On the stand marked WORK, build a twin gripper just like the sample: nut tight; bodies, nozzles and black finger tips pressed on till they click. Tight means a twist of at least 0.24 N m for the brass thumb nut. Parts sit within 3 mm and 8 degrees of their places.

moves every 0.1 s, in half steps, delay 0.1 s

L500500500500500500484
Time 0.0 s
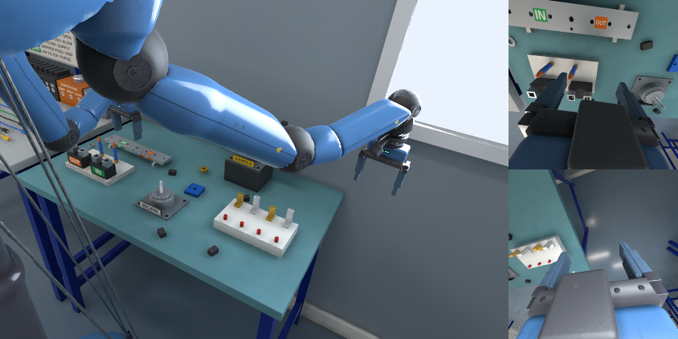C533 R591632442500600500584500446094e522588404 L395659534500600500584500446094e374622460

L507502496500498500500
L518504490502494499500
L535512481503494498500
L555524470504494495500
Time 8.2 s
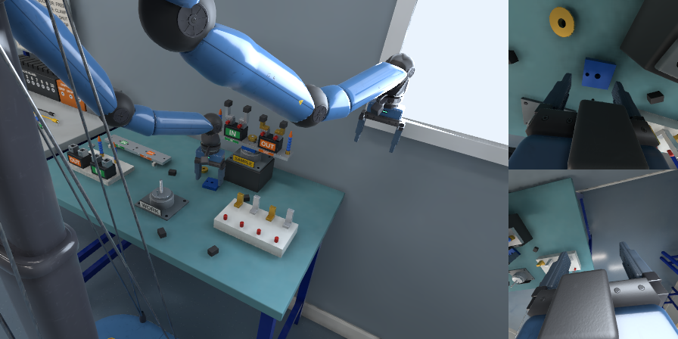C533 R598620478500600500588500453094e532576435 L472690514500600500595500470078e411605470

L511524509
L506526506
L504516502
hold
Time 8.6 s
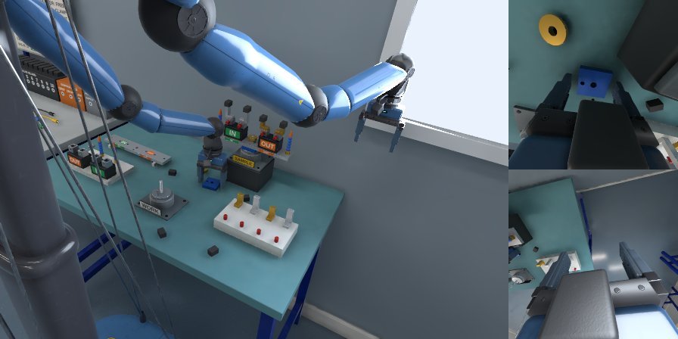C533 R598620478500600500588500453094e532576435 L475695516501600500595499470078e416601474

hold
L499498498500500500460
L499500498500500500460
L500500500500500500460
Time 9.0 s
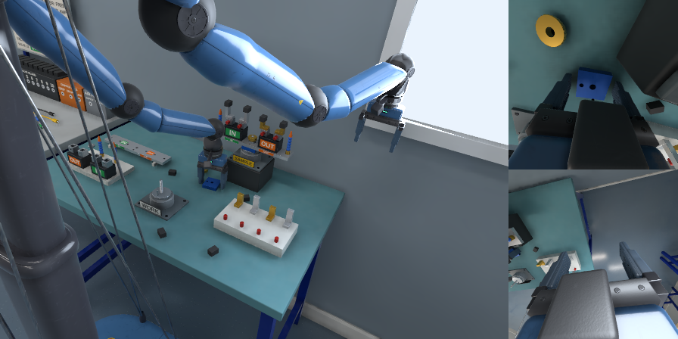C533 R598620478500600500588500453094e532576435 L475696516501600500595499470078e417600474

hold
L500500500500500500460
L500500500500500500460
L498500501500500500490
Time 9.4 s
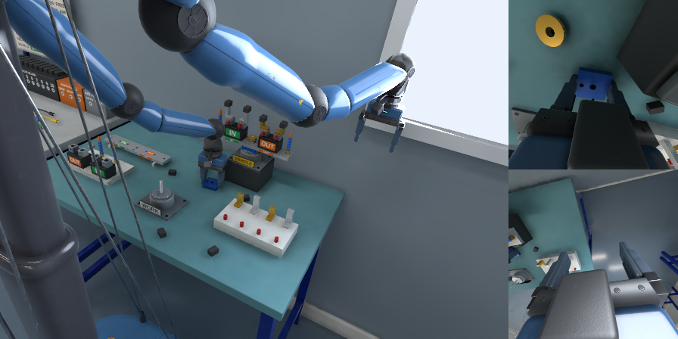C533 R598620478500600500588500453094e532576435 L475696516501600500595499470056e417600475

L498500501500500500490
L500500500500500500490
hold
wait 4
L500486500500498500500
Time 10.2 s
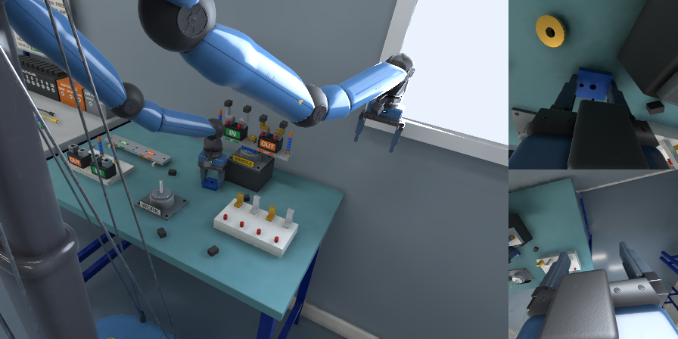C533 R598620478500600500588500453094e532576435 L475696516501600500595499470056e417600475

L499472498500492500500
L495458496500482500500
L489450491500472500500
L474448479500462500500
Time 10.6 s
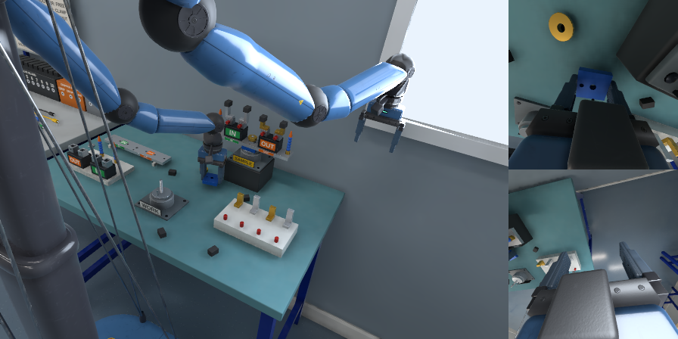C533 R598620478500600500588500453094e532576435 L474689516501600500598499480056e413603472

L460452466500456500500
L459464465498462501500
L467474472498472501500
L474482479501480502500
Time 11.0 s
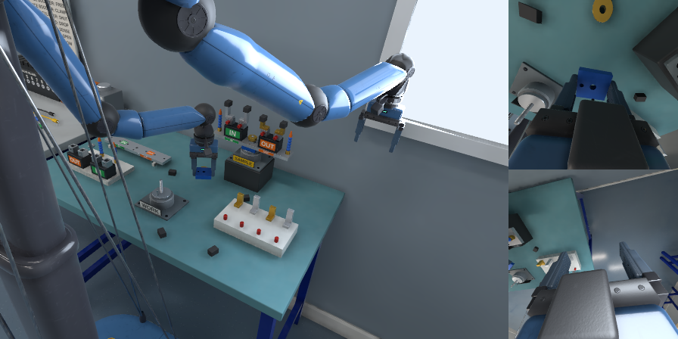C533 R598620478500600500588500453094e532576435 L466680509501600500600499509056e402610464

L475484481501482502500
L467478472498474501500
L454470461500464500500
L442462453500456500500
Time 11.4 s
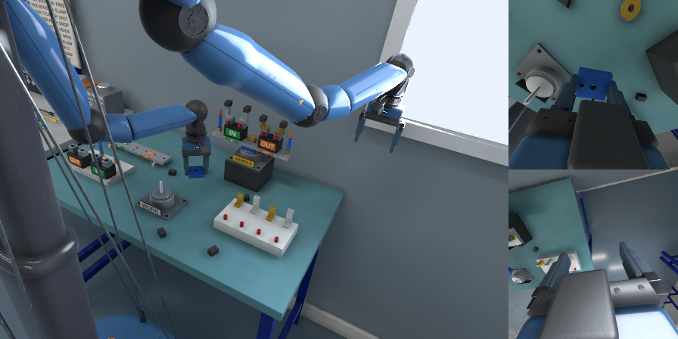C533 R598620478500600500588500453094e532576435 L460675504500600501596499527056e395614459

L437458449500452500500
L445466455500458500500
L458474466498468501500
L473482477498476501500
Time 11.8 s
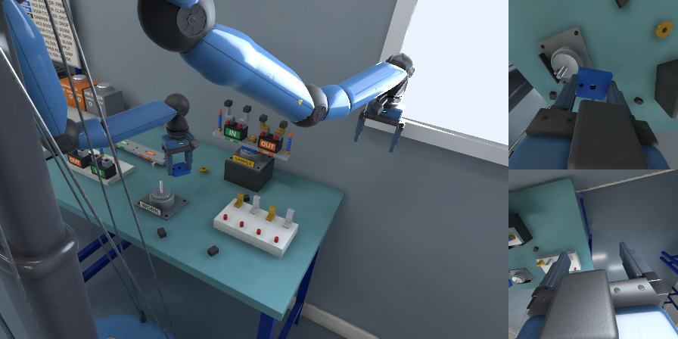C533 R597620478500600500588500453094e532576435 L447667493501600501582499557056e382617449

L480488482498482501500
L473486477498476501500
L463486470500466500500
L462498468500460500500
